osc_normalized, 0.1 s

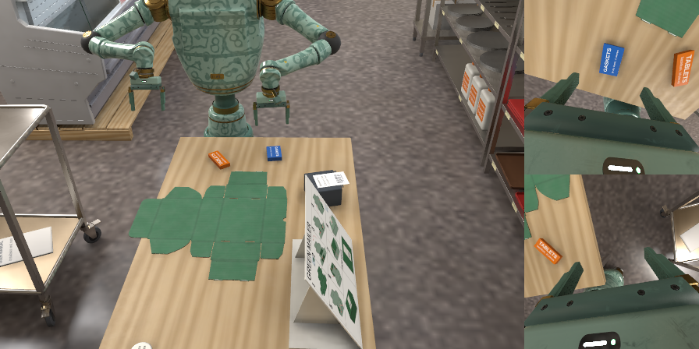R 415 -238 214, 34 0 -94, 1 -100 0, 110. L 416 251 154, 0 0 -100, 12 -99 0, 110. Base. Camera 2197 390 1176, -81 -9 -58, -8 100 -4

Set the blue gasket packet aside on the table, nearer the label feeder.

[0.001, 0.000, -0.060, 0.000, 0.000, 0.000, -1.00, -0.001, -0.002, -0.060, 0.000, 0.000, 0.000, -1.00, 0.000, 0.000, 0.000]
